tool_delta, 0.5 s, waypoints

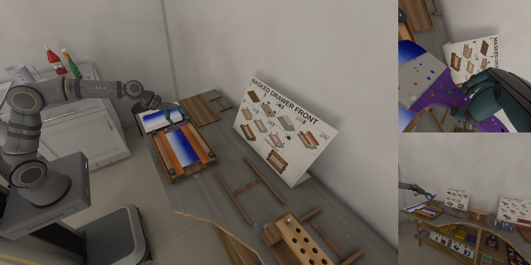R -110 503 558, 33 83 -45, 89 -11 44, 27, tips 13 20 104, 18 59 105, 4 60 105. Base. Camera 703, -4 71 71, 100 5 0

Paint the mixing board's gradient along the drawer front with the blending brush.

R548496513500500500485t503528489i499482494m500490497 B500500500
